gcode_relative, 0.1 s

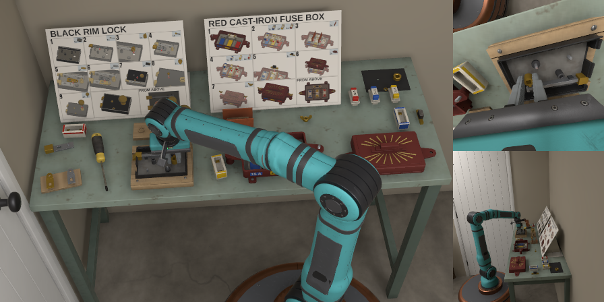R 249 488 47, 14 5 -99, -36 93 -1, 17. Camera -770 -70 1521, 58 22 -78, 31 -95 -4

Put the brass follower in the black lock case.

G91 G1 X0.0 Y0.0 Z0.0 A0.0 B0.0 C0.0 S0.2
